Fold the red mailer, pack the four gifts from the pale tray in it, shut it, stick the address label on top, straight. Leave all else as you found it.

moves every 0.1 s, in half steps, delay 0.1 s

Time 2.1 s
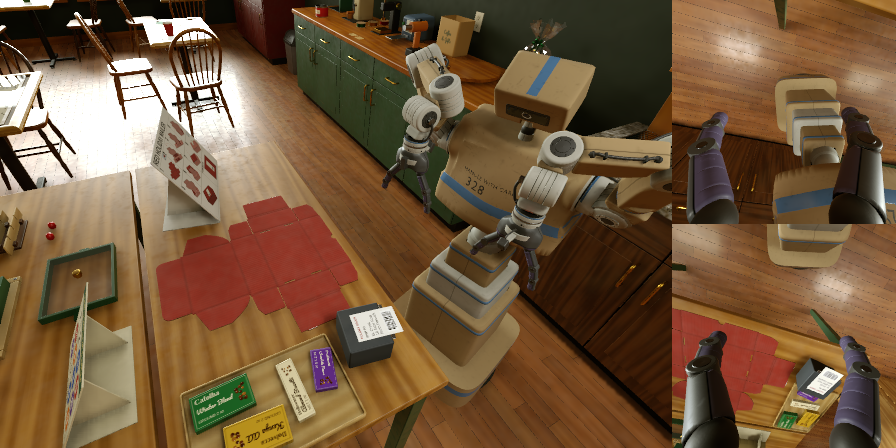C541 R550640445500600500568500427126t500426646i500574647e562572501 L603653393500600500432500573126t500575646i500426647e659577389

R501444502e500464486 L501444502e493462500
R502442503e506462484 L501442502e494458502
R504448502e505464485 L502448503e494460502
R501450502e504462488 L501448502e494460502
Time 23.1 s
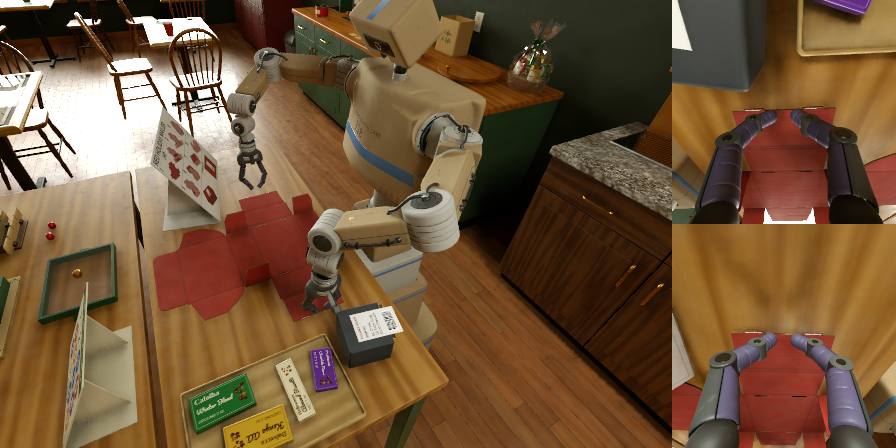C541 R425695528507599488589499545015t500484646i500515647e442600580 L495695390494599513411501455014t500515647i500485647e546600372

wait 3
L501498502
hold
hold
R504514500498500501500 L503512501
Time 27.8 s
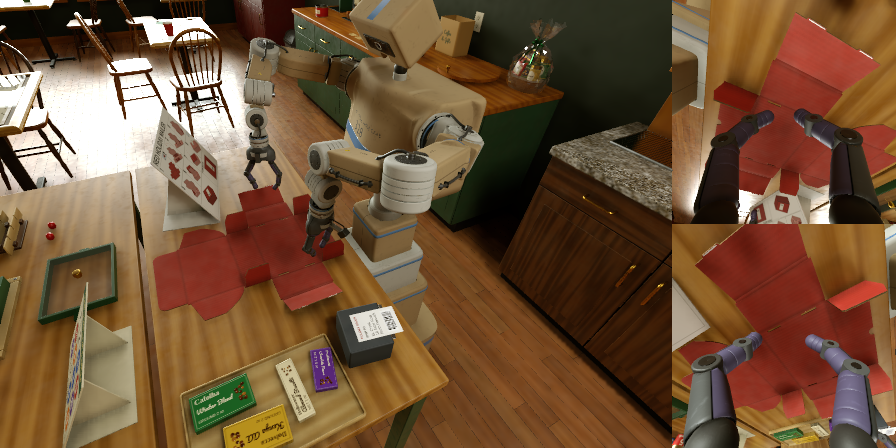C541 R444672492501600492598498479049t500467646i500533647e444584548 L493671424493599511451506413022t500519646i500481647e534585381

R529504446505570497500e522496427 L532502551505436492500e482498516
R531504447505570497500e526500429 L532502551506436491500e479508516
R529504446506572498500e531502426 L532502551506434491500e477508519
R529512446504570500500e535510425 L531502549504436491500e474504519
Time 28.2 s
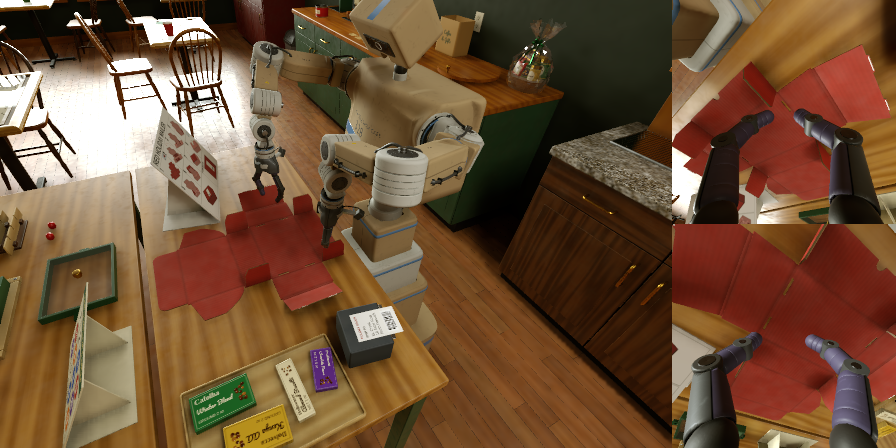C541 R450673480500600497575498434049t500467646i500533647e449584533 L499672434493599511496511401022t500519646i500481647e530585384

R532534442504562500500e538530421 L531502552504436491500e472502523
R534558438503552498500 L531506552505438492500
R529574446502534499500 L524524542504450495500
R521572463 L517538527502466496500
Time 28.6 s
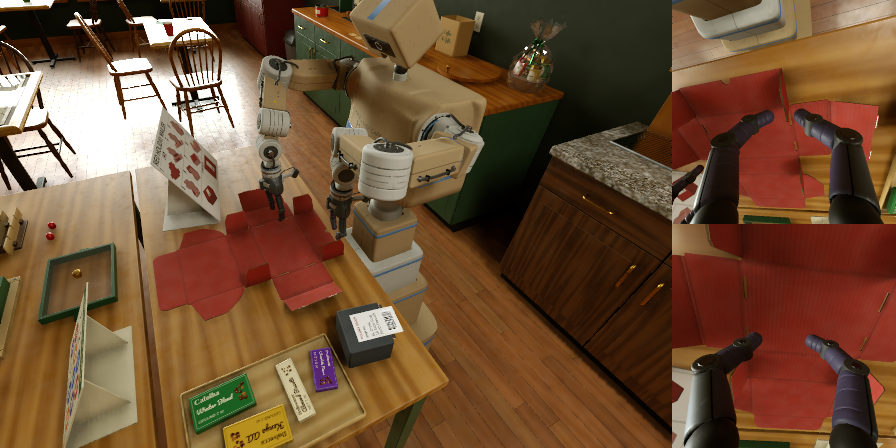C541 R456683468500600500546500411049t500467646i500533647e457593517 L504674443493599510537512408022t500519646i500481647e524587389

R512548481 L510528515502482496500
L504508507
hold
hold
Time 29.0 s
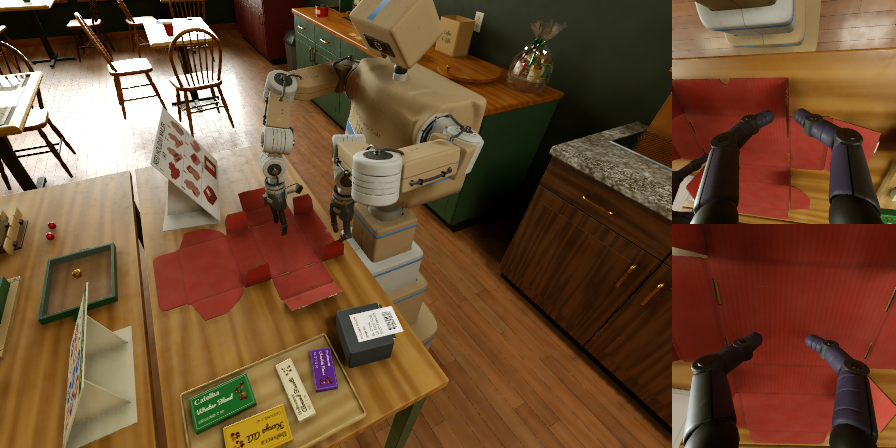C541 R457690465500600500545500411049t500467646i500533647e460597514 L506678445494599511544512411022t500519646i500481647e522590390

hold
hold
R500498504
hold
hold
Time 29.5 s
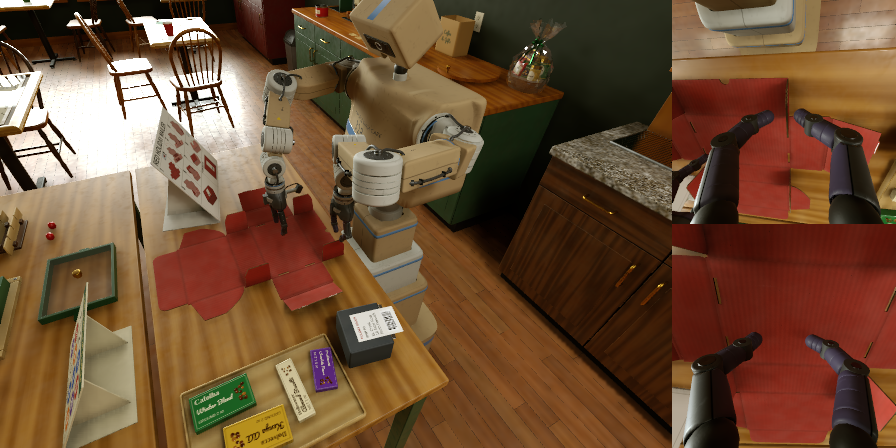C541 R457690465500600500545500411049t500467646i500533647e459597515 L506678445494599511544512411022t500519646i500481647e522590390

hold
R502526503 L498518504
R502552503500502500500 L496540505
R501554502 L498548504
R501536502 L499540503
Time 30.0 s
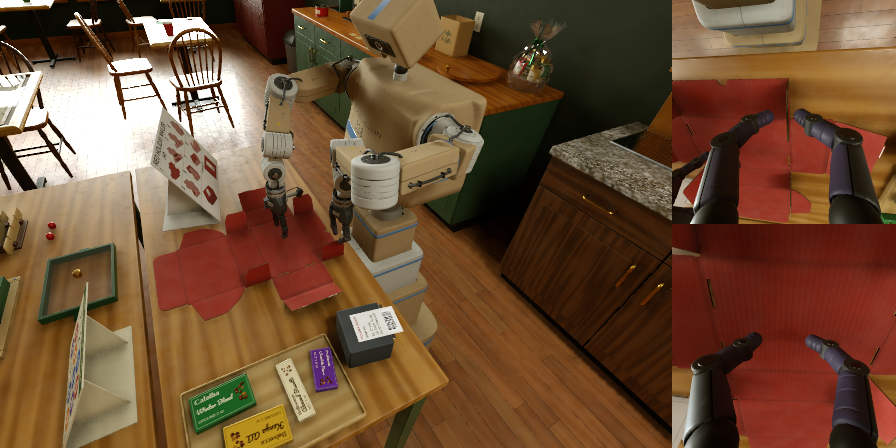C541 R457697465500600500544500410049t500467646i500533647e461603513 L505684445495599511544512411022t500519646i500481647e521596391

R502522503 L502530503
R502514503 L502520503
R500510504 L502508503
R500514504
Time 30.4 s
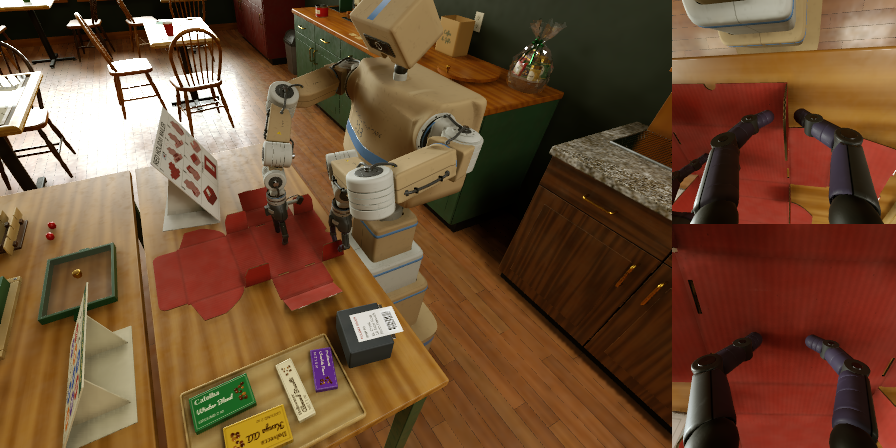C541 R457701465500600500544500410049t500467646i500532646e461605513 L505690445495599511544512411022t500519646i500481647e520600391

Ri500501501
hold
hold
Ri500502502 Lt500495500i500505500
Rt500500501
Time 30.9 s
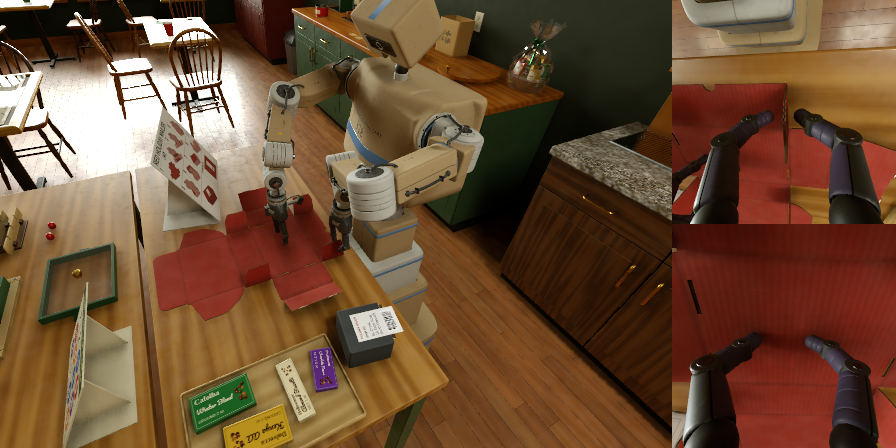C541 R457701465500600500544500410049t500467645i500532646e461606513 L505690445494599511544512411022t500519646i500481647e520600391

Lt500495500i500505500
Lt500495500i500505500
Ri500502502 Lt500495500i500505500
Rt500499501 Lt500495500i500505500
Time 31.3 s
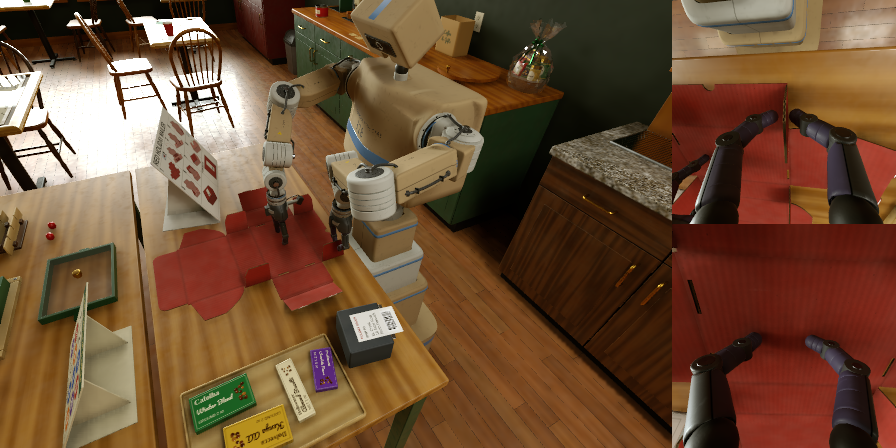C541 R457701465500600500544500410049t500467646i500532646e461606513 L505690445494599511544512411009t500512646i500487647e520600391

Ri500503503 Lt500495500i500505500
Lt500495500i500505500
L498496501t500499500i500503500
Rt500500501 L492490498t500497498i500507497
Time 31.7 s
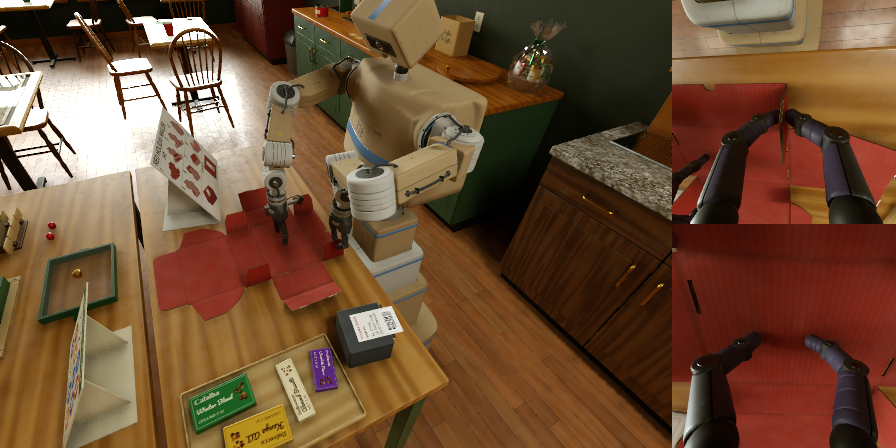C541 R457701465500600500544500410049t500466646i500532646e461605513 L505690445494599511544512411000t500508647i500491647e520600391

Ri500504502 L485484495501500497500t500493496i500513493
L477478491t500489494i500516491
Ri500505502 L471476488501500497500
L464478485t500489495i500515493
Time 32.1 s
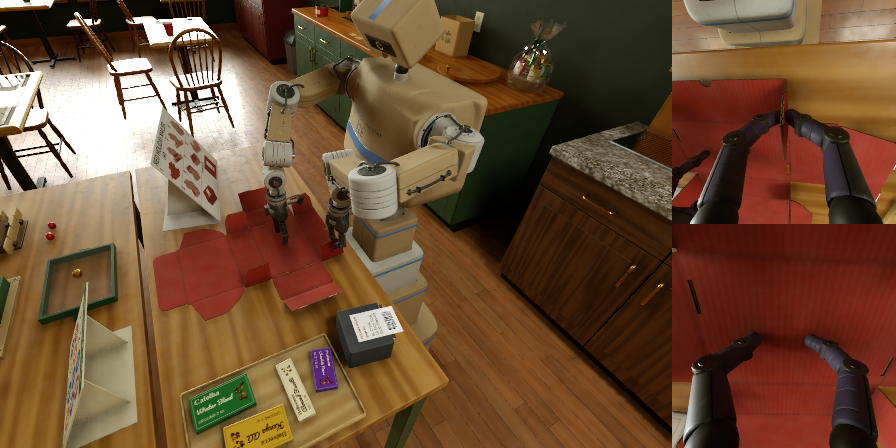C541 R457701465500600500544500410049t500467646i500532647e461605513 L502687443496599511544512411000t500508646i500493646e521597390

Rt500499501 L459480484502500499500
Ri500505502 L455484481502500499500
L454490480501500497500e497488502
L454498480501500497500e494492509
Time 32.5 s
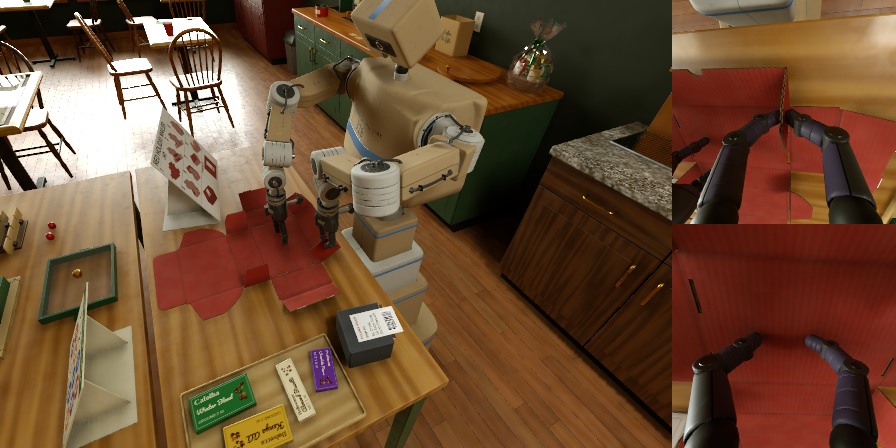C541 R457701465500600499544500410049t500467646i500533647e461605513 L494685440498599513544512411000t500507646i500493646e521595390

L455504481
Rt500498501 L459510481502498499500
Rt500497500 L463516483
L466520484501500497500
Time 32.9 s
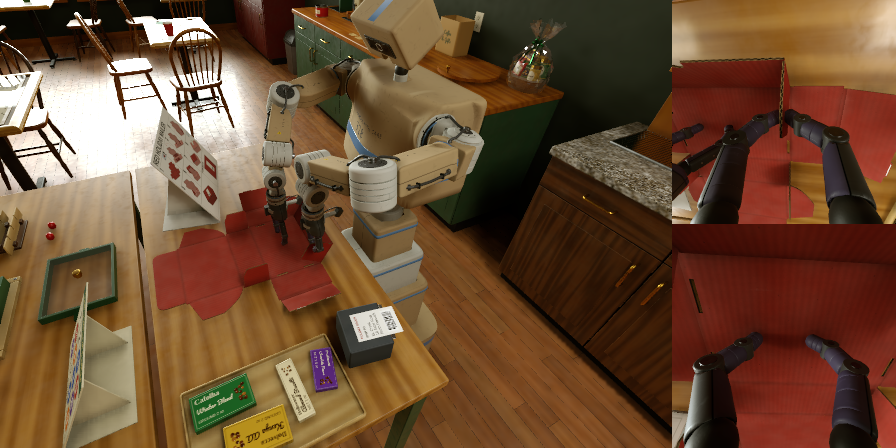C541 R457701465500600499544500410049t500468646i500533647e461606513 L485686435501599514545512412000t500507645i500493646e520596392

L471522488
L477522491
Rt500497501i500506502 L484516494
L493510497
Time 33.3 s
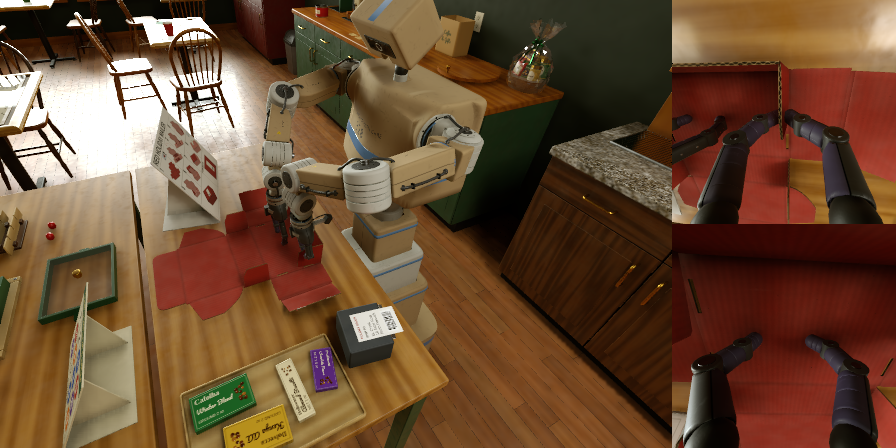C541 R457701465500600499544499410049t500467646i500533647e461606513 L480690433502599515545512411000t500507645i500493646e518599394

hold
hold
L501500502500500500500
hold
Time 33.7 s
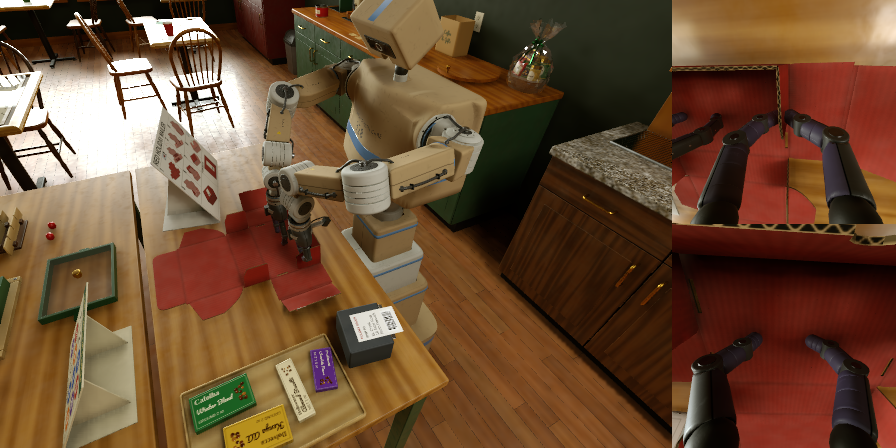C541 R457701465500600499544499410049t500467646i500533647e461606513 L479691432502599515545512412000t500507645i500493646e518599394

Rt500496501
Lt500495498i500508496
Lt500501500i500501500
Lt500502500i500498500
Ri500507501 Lt500504500i500496500
Lt500510500i500489500
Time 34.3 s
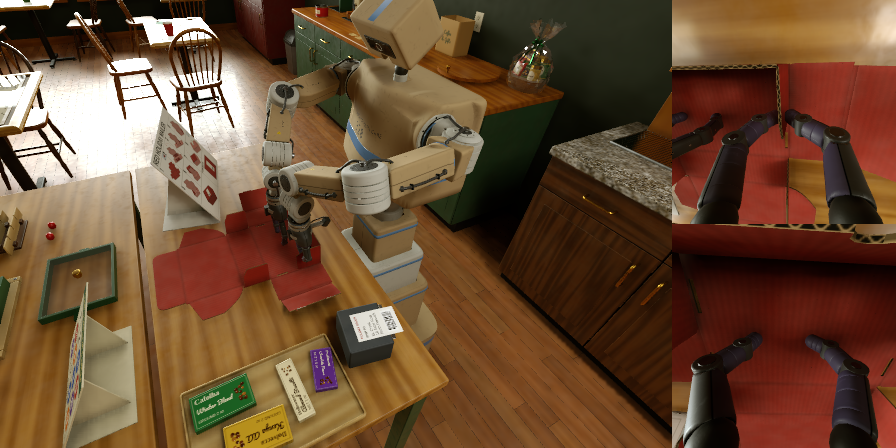C541 R457701465500600499544499410049t500467646i500533647e461606513 L479691432502599515545512412002t500509646i500491647e518599394

Lt500511500
Rt500495501 Lt500507500i500493500
hold
Ri500507502
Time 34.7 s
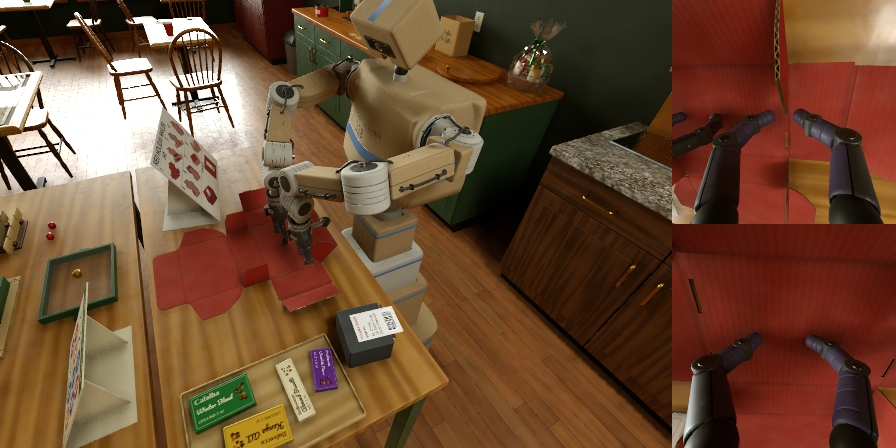C541 R457701465500600500544500410049t500467646i500533646e461606513 L479691432502599515545512412021t500519646i500481647e518599394

hold
L499474503
Rt500495501 L499432503
L485412495496500505500
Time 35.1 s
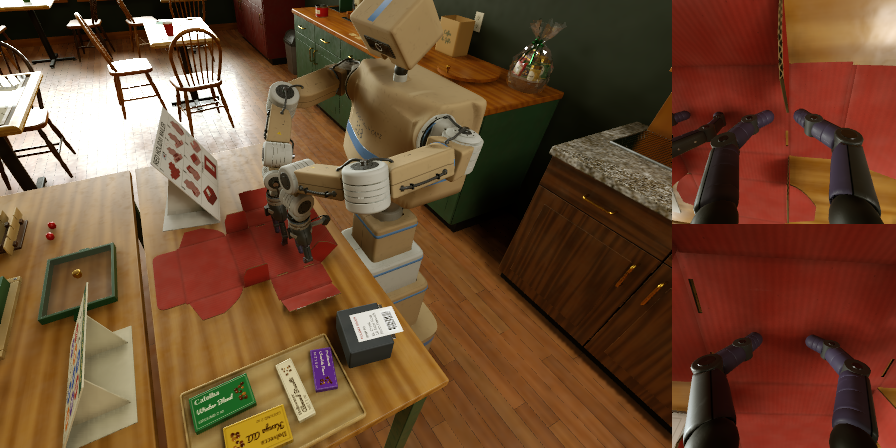C541 R457701465500600500544500410049t500467646i500533646e461606513 L479685432502599515545512412022t500519646i500481647e518596393

Ri500507503 L460420483494500513500
Rt500494502 L434448471490500521500e497460514
L416476461486500526500
L409494458485502529500
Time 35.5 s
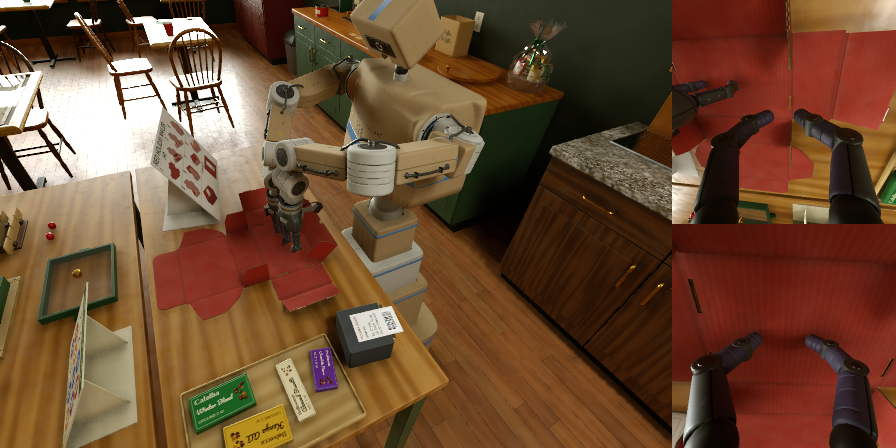C541 R457701465500600499544499410049t500467646i500532647e461605513 L467674426489599508543512411022t500519646i500481647e518587395

Ri500508502 L408502456484502531500
Rt500494501 L408510456484500531500
L416526461485500529500
L438546473489500524500
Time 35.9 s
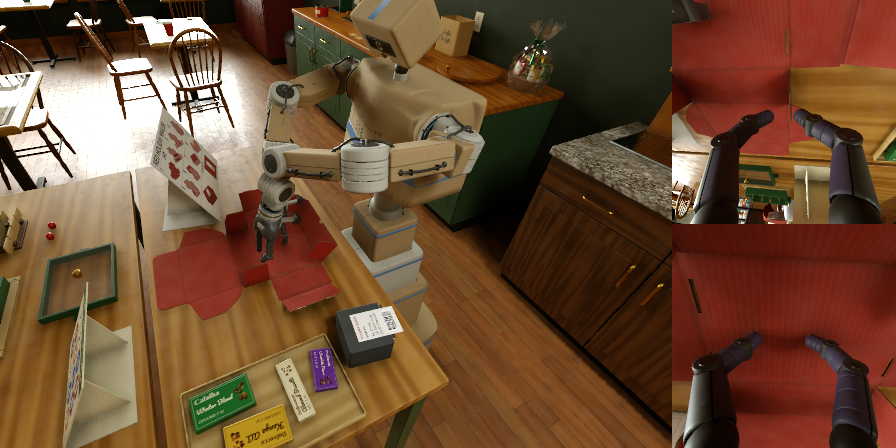C541 R457701465500600499544500410049t500467646i500532647e461605513 L448677417470595498540511409022t500519646i500481647e515591398

Ri500509502 L470562486
L492562498
L499552503
L501532502
